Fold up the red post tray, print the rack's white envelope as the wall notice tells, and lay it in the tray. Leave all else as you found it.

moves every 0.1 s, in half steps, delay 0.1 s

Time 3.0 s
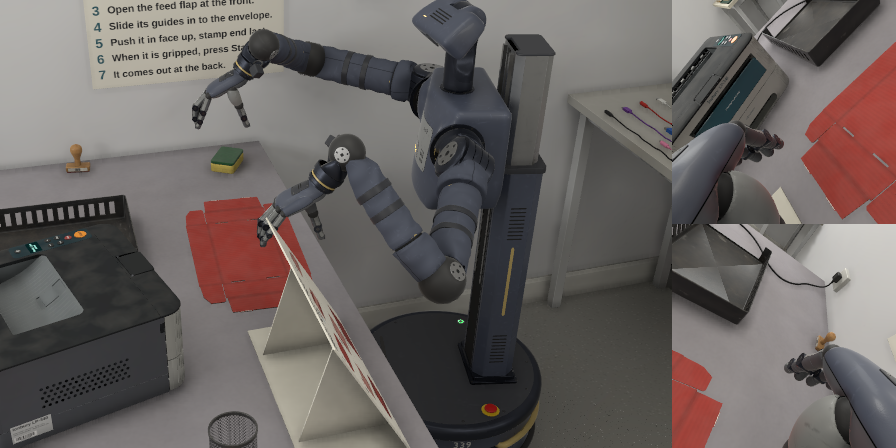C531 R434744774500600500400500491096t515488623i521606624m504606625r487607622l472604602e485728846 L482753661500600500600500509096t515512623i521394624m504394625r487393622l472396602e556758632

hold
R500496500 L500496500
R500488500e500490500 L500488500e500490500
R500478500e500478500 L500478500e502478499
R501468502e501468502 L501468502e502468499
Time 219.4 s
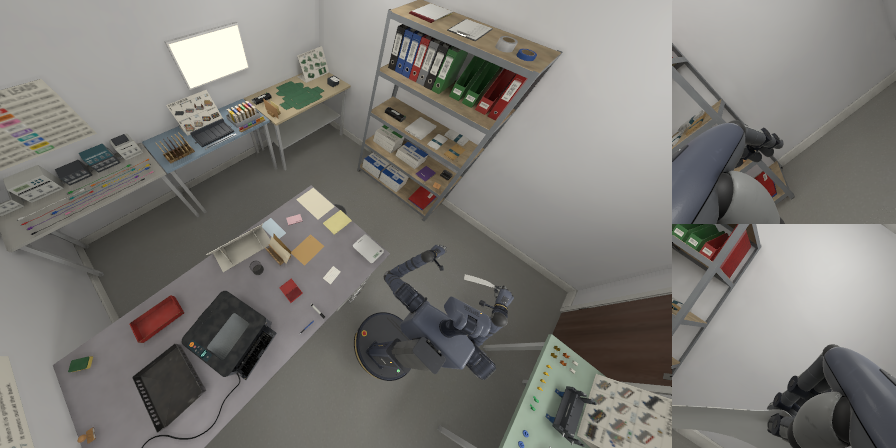C560 R768829341535571560543430557000t514538625i521549625m503548626r487547622l472549610e734884266 L703855402534593512424534445096t515512623i521394624m504394625r487393621l472397603e622882370

B548500512
B543500511
B537500509
B532500508
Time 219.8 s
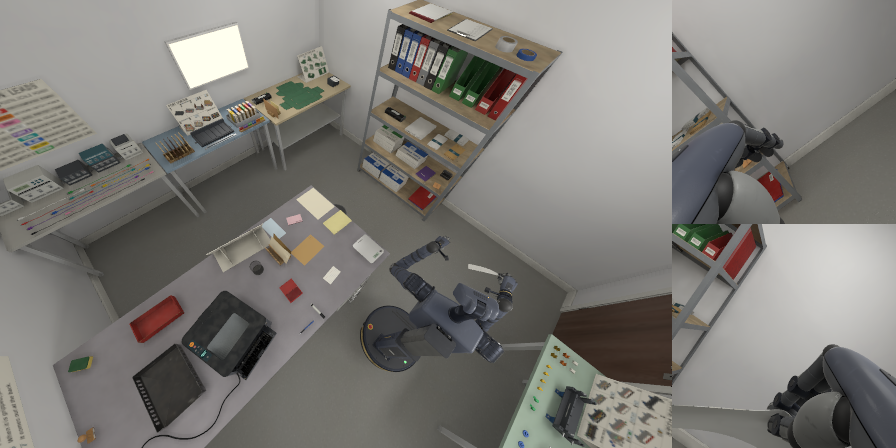C560 R779829359534571561541430558000t514538625i521549625m503548626r487547622l472549610e748884283 L713855417533593513425534443096t515512623i521394624m504394625r487393621l472397603e632882383

B526500506
B519500505
B513500503
B507500501
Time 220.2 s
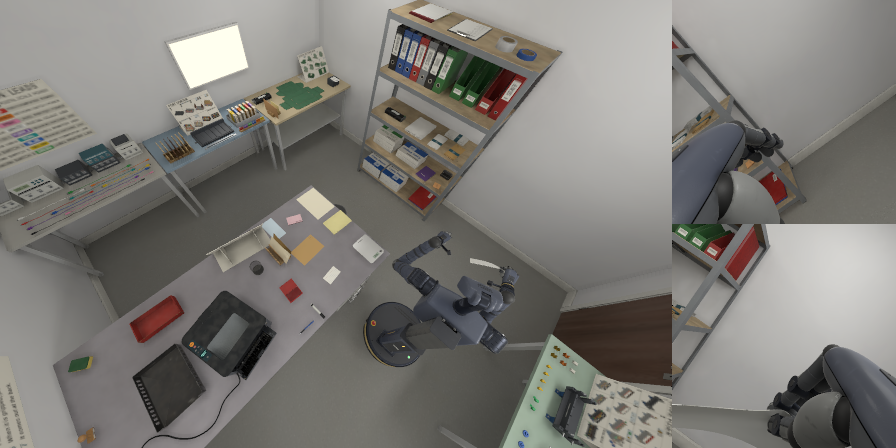C560 R784829368532571562540430559000t514538625i521549625m503548626r487547622l472549610e755884291 L717855425533593513426534441096t515512623i521394624m504394625r487393621l472397603e637882389

B503500500
B505500501
B511500504
B516500508
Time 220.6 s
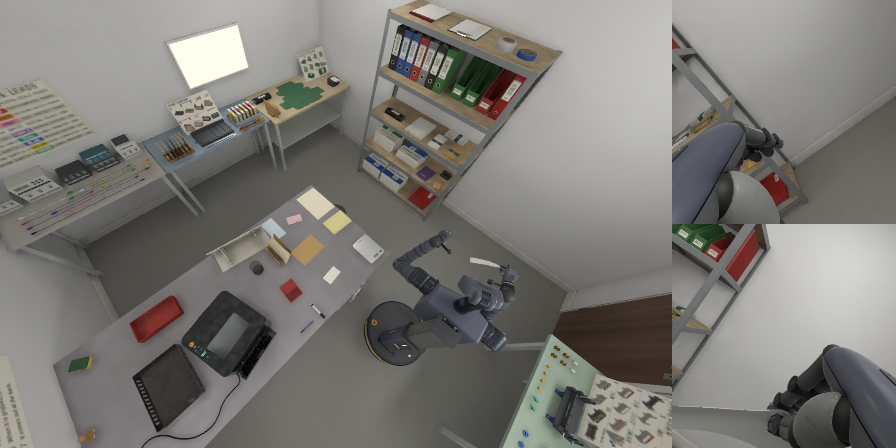C560 R785828369532571562540430559000t514538625i521549625m503548626r487547622l472549610e756884292 L717854426533593514427535441096t515512623i521394624m504394625r487393621l472397603e638882390

B522500513
B527500516
B532500519
B537501522
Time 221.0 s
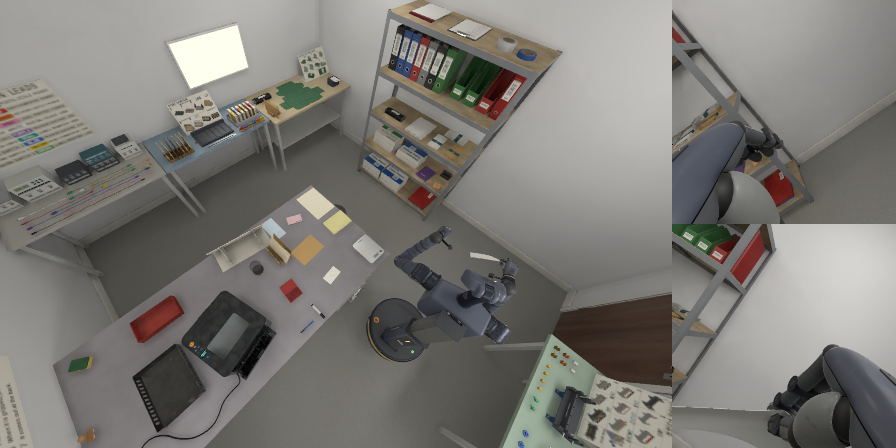C560 R790828383530571564537430561000t514538625i521549625m503548626r487547622l472549610e764884306 L720855437532593515430535438096t515512623i521394624m504394625r487393621l472397603e642882398

L500500502 B543501525
B547501525
B551501527
R500500502 B554501530
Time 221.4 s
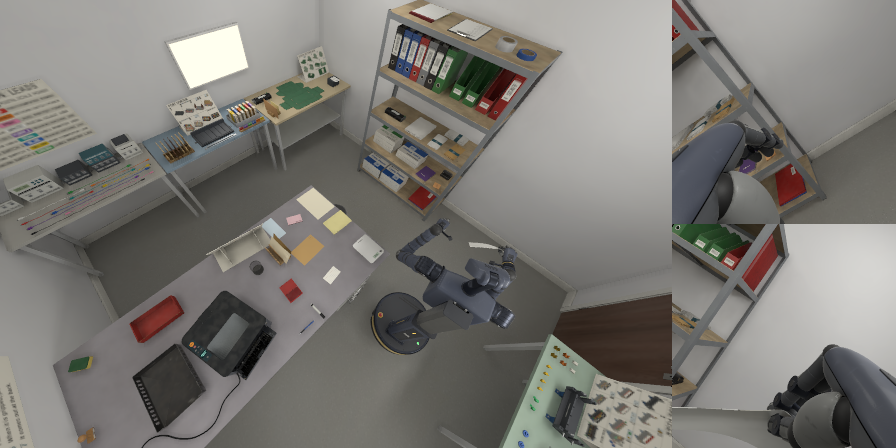C560 R796828408524571566532430564000t514538625i521549625m503548626r487547622l472549610e776884328 L722855456531593518435534433096t515512623i521394624m504394625r487393621l472397603e647882411

B558502532
B561502534
L498502502 B564502534
B567502535
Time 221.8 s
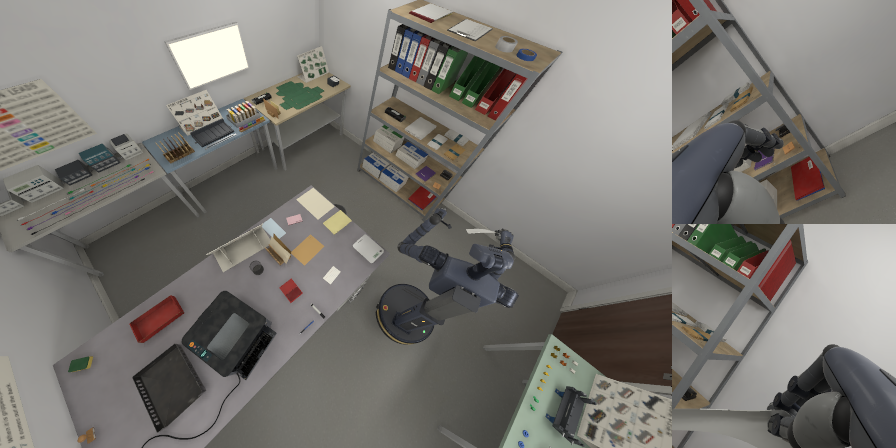C560 R801828441518571568526430567000t514538625i521549625m503548626r487547622l472549610e790884360 L722855481529593521442534426096t515512623i521394624m504394625r487393621l472397603e653882429

B569503537
B570503538
B571503538
B572503538
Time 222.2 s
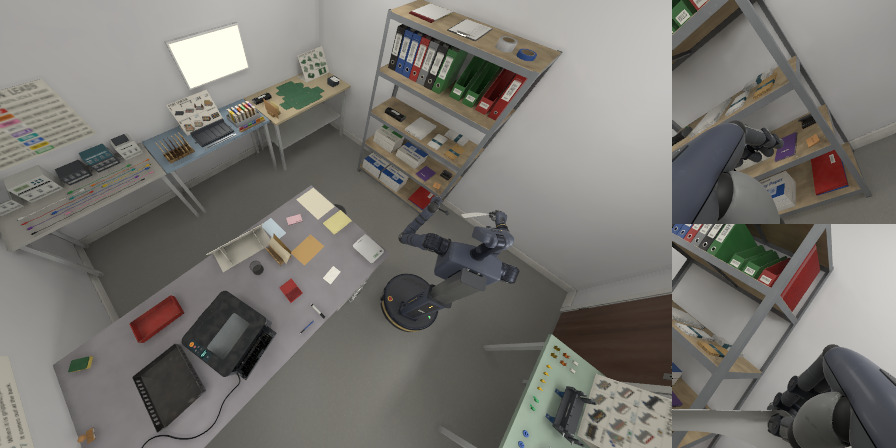C560 R802828479509571570518430569000t514538625i521549625m503548626r487547622l472549610e801884397 L719855510526593524451534420096t515512623i521394624m504394625r487393621l472397603e657882449

B573503538
B573503537
B573503538
B572503537
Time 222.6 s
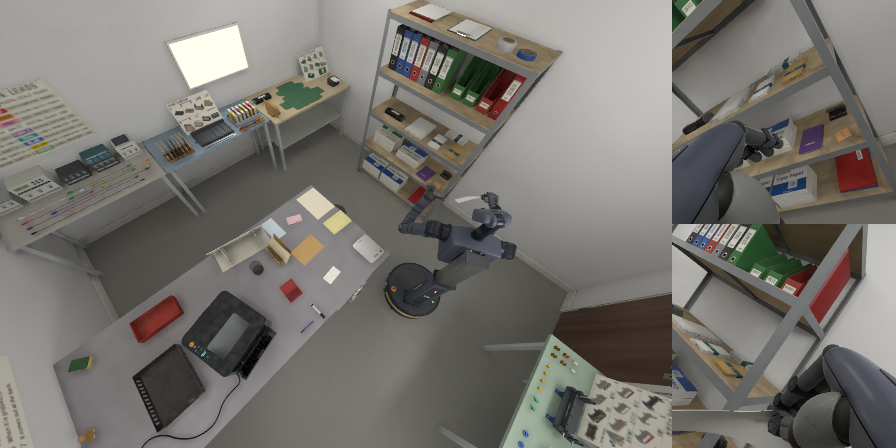C560 R800828519501571570509430571000t514538625i521549625m503548626r487547622l472549610e808884438 L713855540523593527461534415096t515512623i521394624m504394625r487393621l472397603e658882472

B570503536
B568502536
B566502535
B564502534
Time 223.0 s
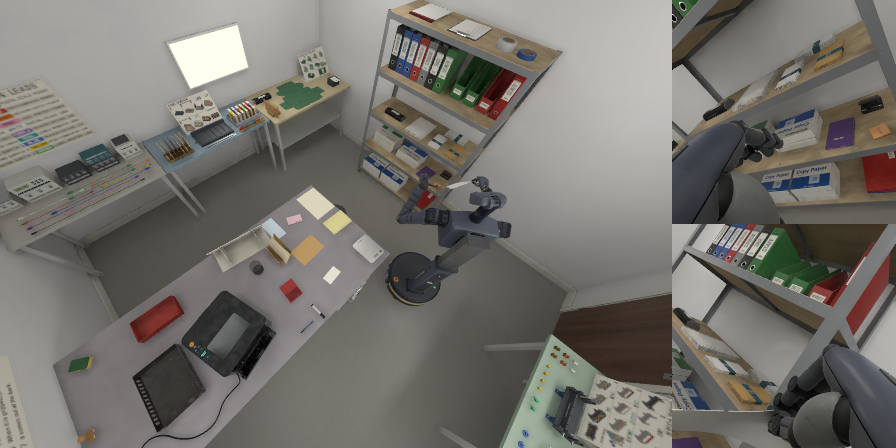C560 R794828552494571570502430572000t514538625i521549625m503548626r487547622l472549610e810884467 L706855564521593529470534411096t515512623i521394624m504394625r487393621l472397603e658882488

B561502533
B558502531
B554502529
B550502526
